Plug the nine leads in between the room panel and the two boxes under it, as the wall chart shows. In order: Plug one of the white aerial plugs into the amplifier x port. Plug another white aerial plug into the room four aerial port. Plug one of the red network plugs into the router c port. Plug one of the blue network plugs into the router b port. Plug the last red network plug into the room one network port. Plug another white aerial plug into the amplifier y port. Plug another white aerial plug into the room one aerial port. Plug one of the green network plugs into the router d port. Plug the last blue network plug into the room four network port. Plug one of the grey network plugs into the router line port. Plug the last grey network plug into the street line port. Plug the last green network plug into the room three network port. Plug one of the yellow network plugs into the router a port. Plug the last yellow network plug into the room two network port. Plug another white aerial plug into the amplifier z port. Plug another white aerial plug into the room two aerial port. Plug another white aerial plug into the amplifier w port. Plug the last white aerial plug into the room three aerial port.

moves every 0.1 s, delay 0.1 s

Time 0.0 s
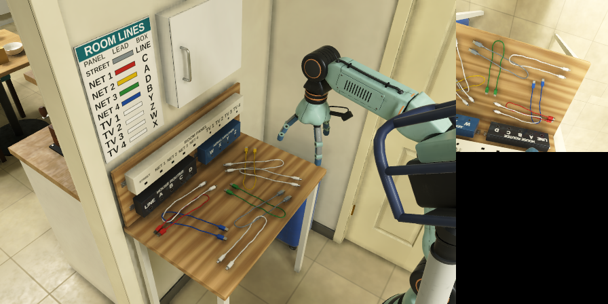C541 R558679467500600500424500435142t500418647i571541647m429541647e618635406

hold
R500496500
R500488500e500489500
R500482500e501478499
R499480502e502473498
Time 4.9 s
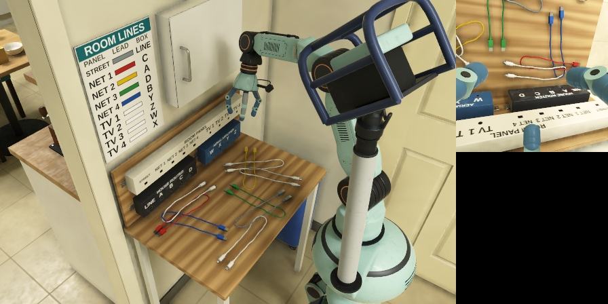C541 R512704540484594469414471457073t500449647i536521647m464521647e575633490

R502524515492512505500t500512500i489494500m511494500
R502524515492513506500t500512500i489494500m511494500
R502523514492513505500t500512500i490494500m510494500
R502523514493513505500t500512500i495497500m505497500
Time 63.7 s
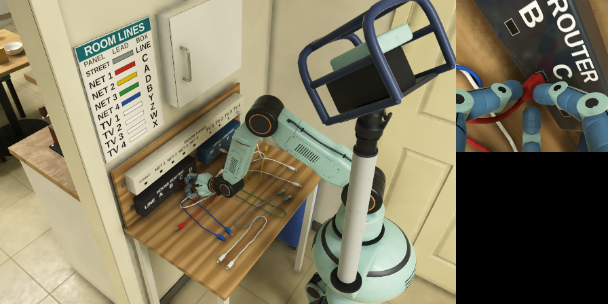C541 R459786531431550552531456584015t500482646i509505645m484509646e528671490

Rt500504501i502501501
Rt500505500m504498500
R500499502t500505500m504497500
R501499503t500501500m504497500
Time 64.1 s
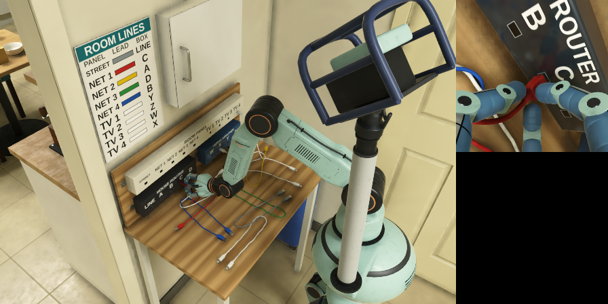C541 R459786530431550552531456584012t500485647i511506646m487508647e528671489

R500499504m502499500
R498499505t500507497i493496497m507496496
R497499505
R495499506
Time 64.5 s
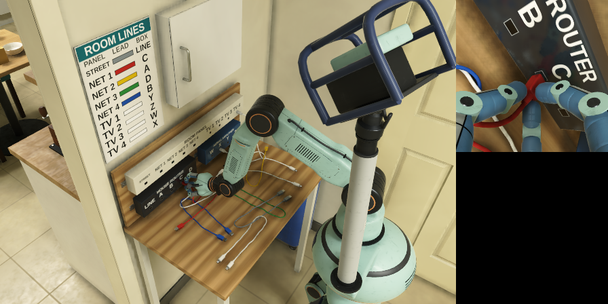C541 R459785531431551551531457585008t500487647i509505646m490505647e528671490

R494499507t500507497i496497498
R493499507
R492499508
R492498508
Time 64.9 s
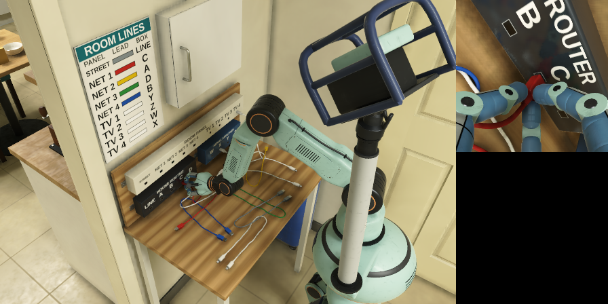C541 R458785532431551551530457585007t500487647i508505646m490505646e528671490

R493497507
hold
R497498504
R498499502
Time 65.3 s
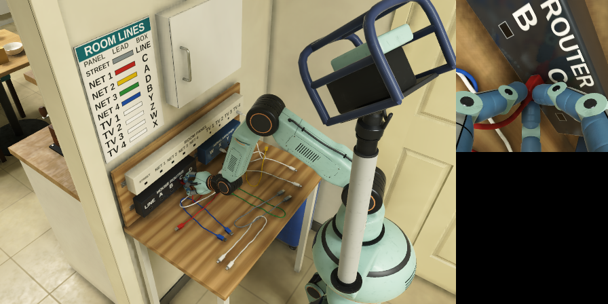C541 R458785532431551551530457585007t500486647i508505645m490505646e529671491

R499500500
R500500499
R501500499
Ri496497497
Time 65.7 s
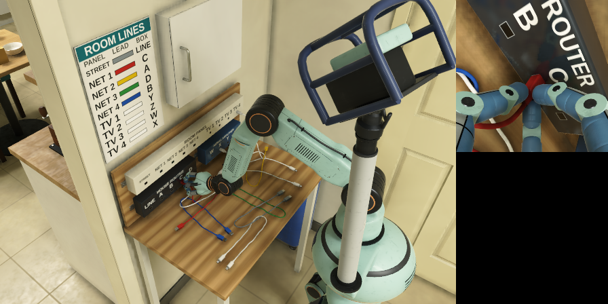C541 R458785532431550551531456585006t500487647i508505646m490506646e528671490

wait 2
Rt500503499i498499499m503498498
Rt500499500i500500501m500499500
Rt500498500i502501501m498501500
Rt500496500i504502500m496502500
Rt500491500i510506500m491505500
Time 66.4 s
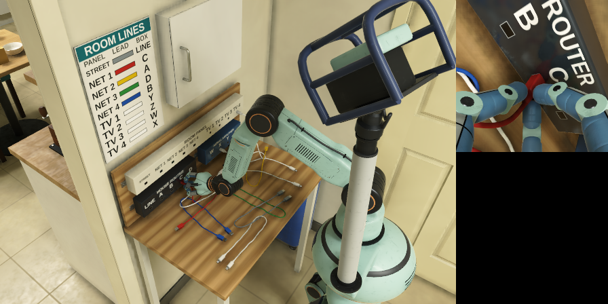C541 R458785532431550552531456584009t500486647i509506646m489506646e528671490

R500499500
R503497498t500495500
R506495496500500498500i504502501
R507493494501498495500
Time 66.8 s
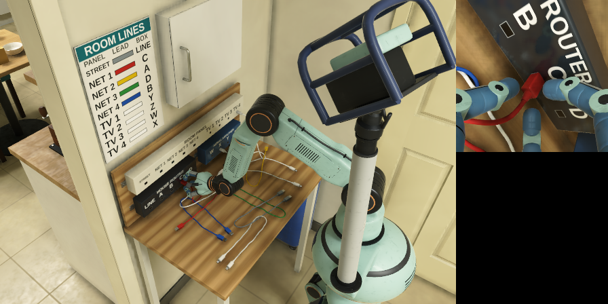C541 R459784531431551552531456584027t500478647i518511646m481511646e529670490

R508492493502495493500
R510492491502493490500
R510491491503491487500
R509492491503490486500
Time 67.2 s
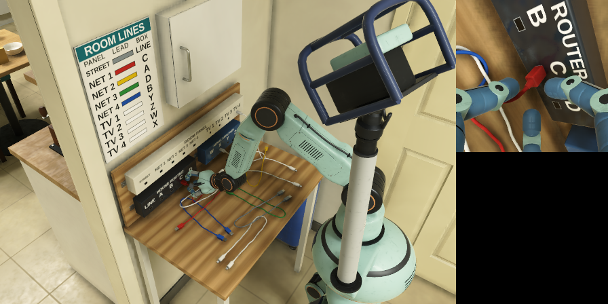C541 R463781528434558548518451585028t500478647i519511647m481511646e532664488

R509493491503489486500
R508494491503488486500
R507495492503488487500
R507496492503488487500
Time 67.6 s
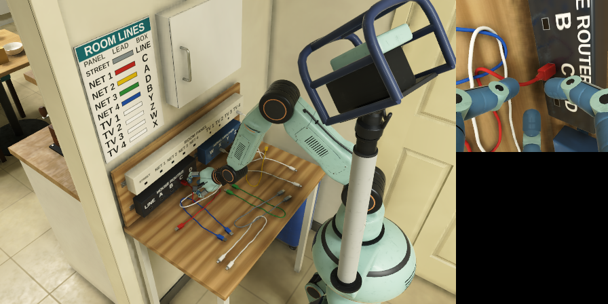C541 R467778524439568540492445583028t500478647i519511647m481511646e538656487

R507496492503488488500
R506496492502487488500
R506497492502486488500
R506498492502486488500
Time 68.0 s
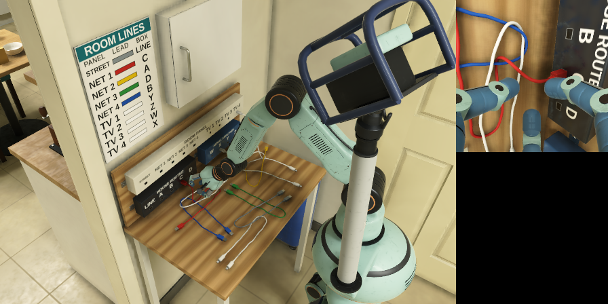C541 R470777520446578532467445577028t500478647i519511647m481511646e542651485

R505498492501486489500
R505498492501485490500
R505499493501485490500
R505499493500485490500
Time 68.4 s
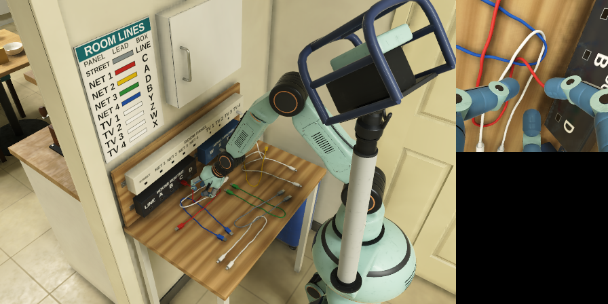C541 R473776516453585523442451565028t500478647i519511647m481511646e544648485

R504498493500485490500
R504498493500485491500
R504499492500484491500
R505500492499483491500
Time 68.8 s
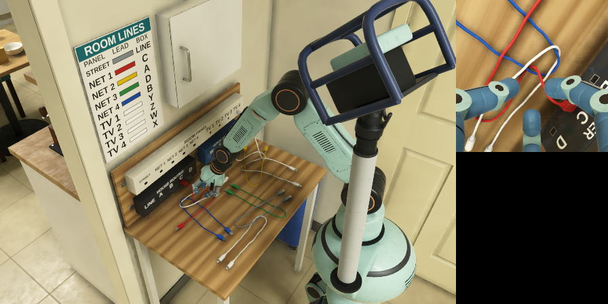C541 R475776512463592512420462546028t500478647i519511647m481511646e546647485

R505499493499484492500
R505499494499484492500
R505499494499484492500
R504500493498484493500
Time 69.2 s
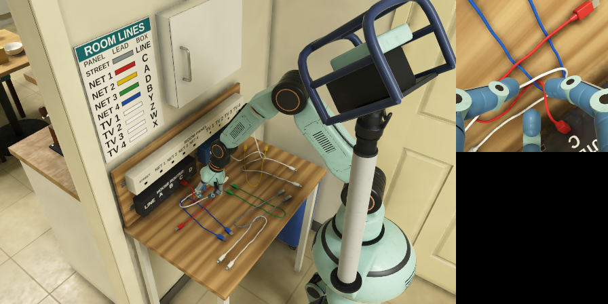C541 R478776509471596504408471528028t500478647i519511647m481511646e546647485

R504499493497483493500
R505499494497483494500
R505499494497484494500
R504500493496483494500
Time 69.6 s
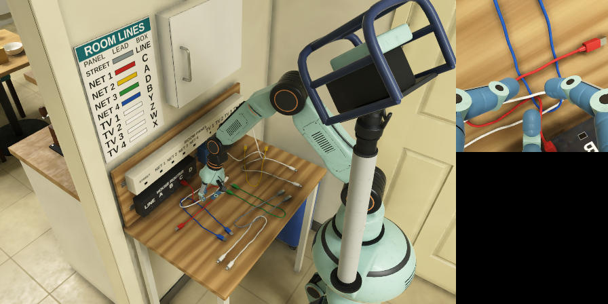C541 R480775506482598492402482502028t500478647i519511647m481511646e545649486

R504499493496483494500
R505500493495483495500
R504500493495484495500
R504499493495484495500
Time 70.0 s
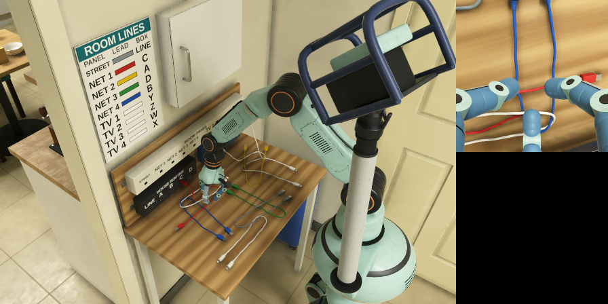C541 R482775503492598483403489480028t500478647i519511647m481511646e543651487

R505499493494483495500
R505500493494483496500
R504500493493483496500
R505500492493484496500
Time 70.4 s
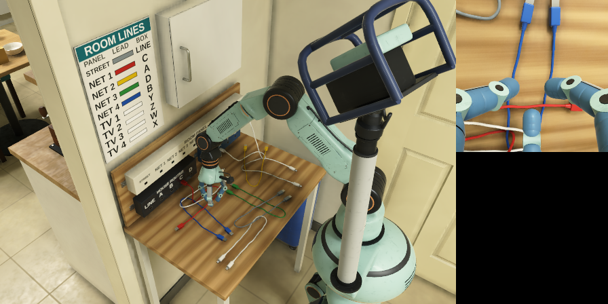C541 R485775499504597475410492457028t500478647i519511647m481511646e541654488

R505501492493484497500
R505502492492484497500
R505503492491484496500
R504504493491485496500
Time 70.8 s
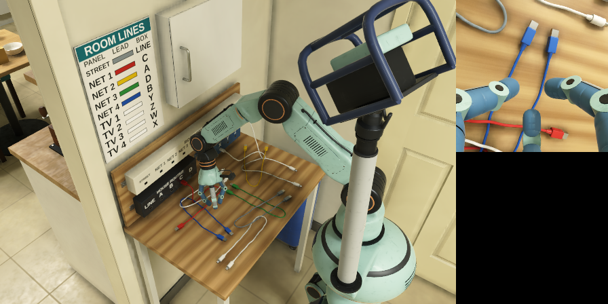C541 R487775495516593466423490437028t500478647i519511647m481511646e537658490

R504505493491485497500
R505508493491485497500
R504510493490486497500
R503512494490487497500
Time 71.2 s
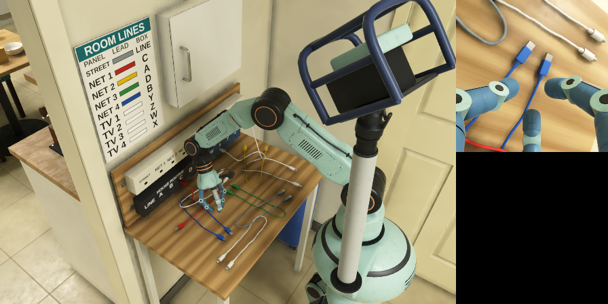C541 R490778492529586459438484423028t500478647i519511647m481511646e532665491

R502513496490487497500
R501513497491489498500
R501513498492491499500
R501512499495494499500
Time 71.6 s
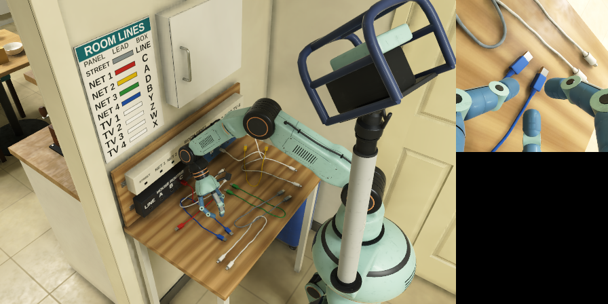C541 R491783490540579453452474416028t500478647i519511647m481511646e527676493

R500510500498498499500
R500506500
hold
hold
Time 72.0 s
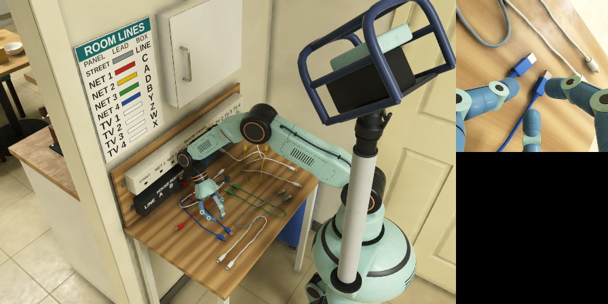C541 R491786490543576452455472415028t500478647i519511647m481511646e525681494

R507507496496500497500
R513515492492499494500
R515518491491499493500
R514517492491499493500
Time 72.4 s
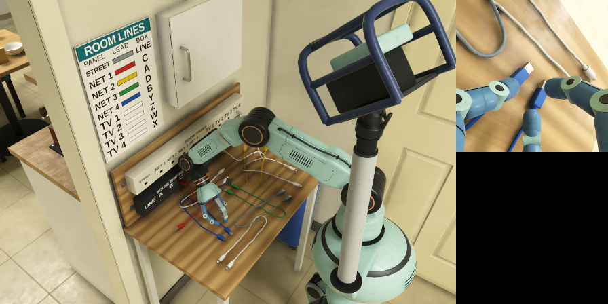C541 R496791487549568446453467418028t500478647i519511647m481511646e523688495

R510516494495500496500
R506515495498500498500
R503511497
R501509498
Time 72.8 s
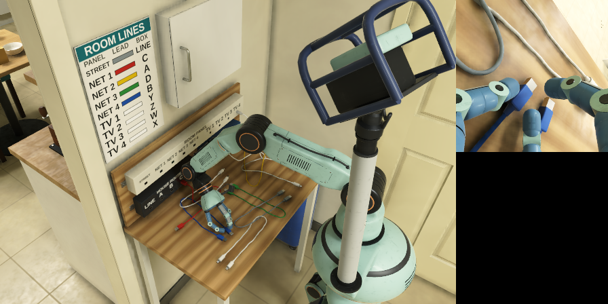C541 R499797485552563442452465419028t500478647i519511647m481511646e521693496

R500506500
R500504500
hold
Rt500499500
hold
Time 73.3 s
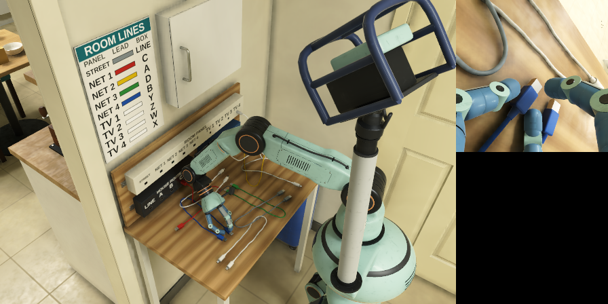C541 R499798485552563442452465419027t500479646i519511647m482512646e521695496

R500502500t500498500m498499501
Rt500504500i496498500m502497501
hold
Ri496497500m503497500
Rt500504500i496497500m503496500
Rt500504500i496497500m503496500
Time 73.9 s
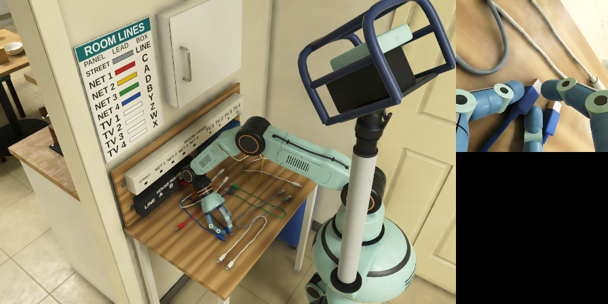C541 R499799485551564442452465419019t500483646i515509647m486510646e521695496

Rt500502500i495498500m499499500
Rt500498500i495498500
Rt500498500i495498500
Ri495497500
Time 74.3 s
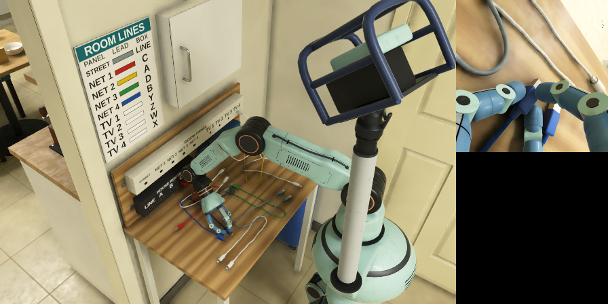C541 R499799485551564442452465419014t500484646i510506647m486510646e521695496

Ri495497499
Ri495497499
Rt500503499i496497497m504496498
Rt500508497i492495494m509493495
